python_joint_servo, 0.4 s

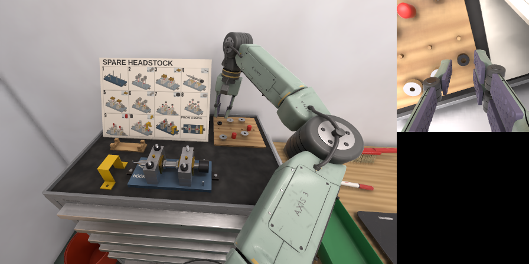R joints 46 108 -73 72 -73 107 -131, 794 -55 1032, 2 10 -99, 28 95 10, 28. Torso joints 605. Base. Camera 243 6 1348, 79 5 -61, 7 -100 0
arm.servo_j([0.806, 1.881, -1.280, 1.259, -1.267, 1.865, -2.288])
arm.gripper.move(0.028)
torso.move(0.605)
base.move(0.000, 0.000, 0.000)

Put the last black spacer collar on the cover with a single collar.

arm.servo_j([0.796, 1.863, -1.297, 1.261, -1.290, 1.836, -2.291])
